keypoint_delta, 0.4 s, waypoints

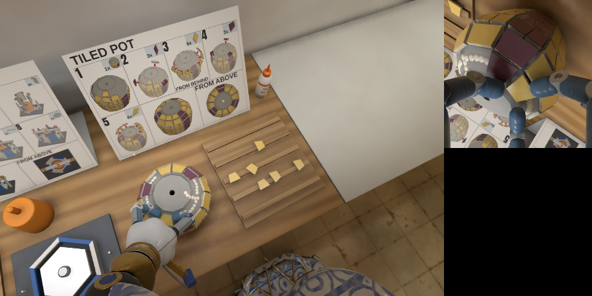R -89 582 89, 9 84 54, -93 26 -26, 30, tips 0 -23 132, 21 10 132, -20 11 132. Base. Camera 713, 5 91 40, 100 -5 0

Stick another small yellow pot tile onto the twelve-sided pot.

R536449470502530446487508482t500499500i501501500m499501500 B500500500
